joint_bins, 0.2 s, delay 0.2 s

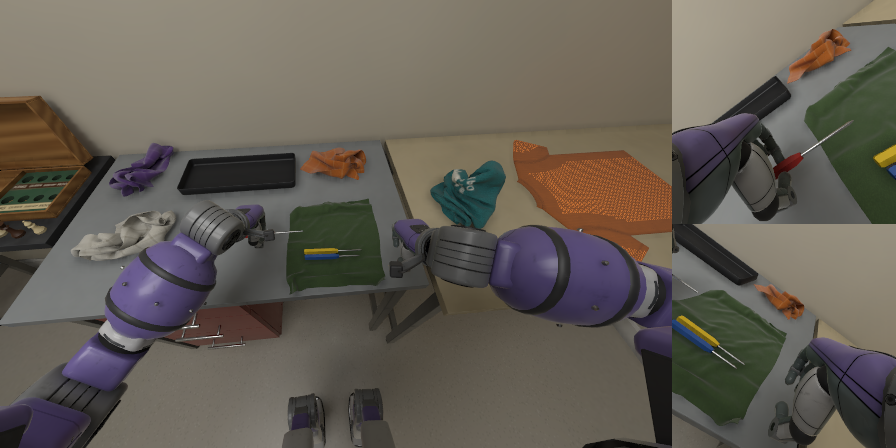R joints 53 61 -65 140 16 -81 75, 367 -169 883, 0 0 -100, 100 -1 0, 15, tips 17 26 107, 17 67 107, 6 44 74, -10 40 66. L joints 34 31 -30 117 12 -80 38, 465 157 847, 0 0 -100, -100 1 0, 4, tips 18 -33 106, 18 -60 107, 6 -44 65, -10 -42 58. Torso joints 465. Base. Head -5 55. Camera 142 -6 1342, 57 -5 -82, -9 -100 0

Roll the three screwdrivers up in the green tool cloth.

128 128 128 128 128 128 128 39 128 128 128 128 128 128 128 128 128 128 128 128 131 116 119 126 117 122 131 0 128 128 128 128 128 128 128 128 128 128 128 128 128 128 128 128 128 128
